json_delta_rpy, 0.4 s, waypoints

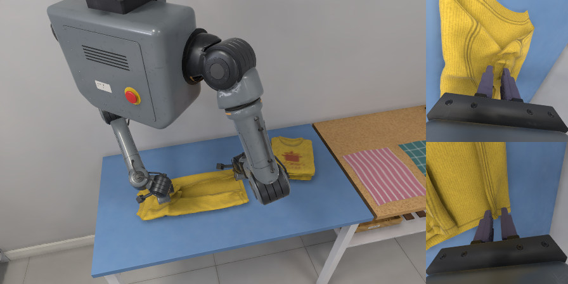R 314 -147 844, 39 32 -86, 66 56 50, 19. L 56 77 852, 35 35 -87, 61 62 49, 19. Base. Camera -519 -528 1895, 63 37 -68, 48 -88 -4

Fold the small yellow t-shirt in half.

{"right": {"position": {"x": -10.2, "y": -8.7, "z": 23.9}, "rotation": {"roll": 0.0, "pitch": 0.6, "yaw": 0.0}}, "left": {"position": {"x": -9.7, "y": -9.3, "z": 24.2}, "rotation": {"roll": 0.0, "pitch": 0.5, "yaw": 0.1}}, "base": {"forward": -0.3, "left": -0.1, "turn_left": 0.0}}
